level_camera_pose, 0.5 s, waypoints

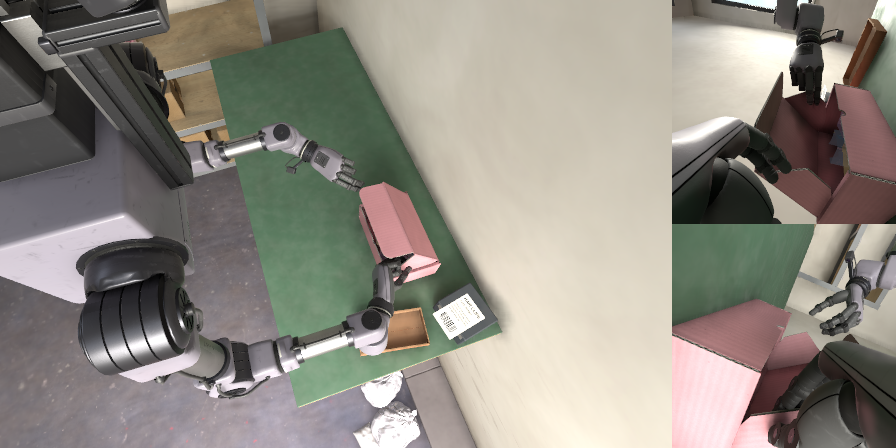R 157 937 331, 82 26 51, -51 -7 86, 0, tips 15 40 124, 21 52 126, 5 54 125, -12 43 56, -28 40 50. L 21 903 591, 77 63 4, -40 43 81, 61, tips 15 -8 124, 24 -85 125, 5 -84 125, -11 -40 66, -27 -38 59. Base. Camera 1057, -3 90 44, 100 3 0
R539734333582526551449493586000t500500500i500500500m500500500r500500500l500500500 L505726398577563504460543581061t500500500i500500500m500500500r500500500l500500500 B500500500

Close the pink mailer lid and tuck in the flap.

Rt503518493i499487495m500492496 L508715399550585483426552543061
